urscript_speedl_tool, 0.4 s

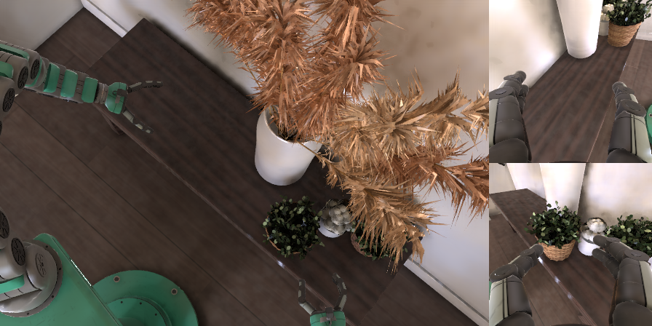R 246 1352 64, -6 38 92, 99 -12 12, 76, tips 0 -51 146, 12 42 147, -12 42 147. L -256 1348 595, 88 47 -5, -16 19 -97, 126, tips 0 75 145, 12 -74 147, -12 -74 147. Camera 1591, 2 96 29, 100 -2 0

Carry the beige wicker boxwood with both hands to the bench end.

speedl(in_tool([-0.039, -0.021, 0.032, -0.10, -0.22, -0.11]), a=5) # right
rq_move(155) # right
set_thumb([0.000, 0.024, 0.000]) # right
set_index([0.000, -0.016, 0.000]) # right
set_middle([0.000, -0.016, 0.000]) # right
speedl(in_tool([0.036, 0.125, 0.154, -0.13, -0.60, -0.07]), a=5) # left
rq_move(0) # left
set_thumb([0.000, 0.000, 0.000]) # left
set_index([0.000, 0.000, 0.000]) # left
set_middle([0.000, 0.000, 0.000]) # left
